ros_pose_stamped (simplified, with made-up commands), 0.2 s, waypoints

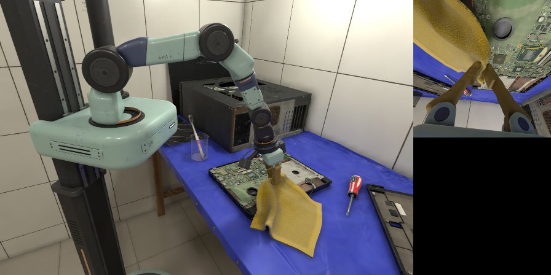R 421 200 835, 29 19 -94, -52 85 1, 4. Camera 386 -390 1235, -26 86 -44, 95 30 1
pose: {position: {x: 0.4205, y: 0.1998, z: 0.8352}, orientation: {x: -0.266, y: 0.948, z: 0.053, w: 0.165}}
gripper: {position: 0.0039}

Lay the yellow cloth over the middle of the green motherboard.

pose: {position: {x: 0.3839, y: 0.2389, z: 0.8337}, orientation: {x: -0.311, y: 0.934, z: 0.070, w: 0.159}}
gripper: {position: 0.0016}
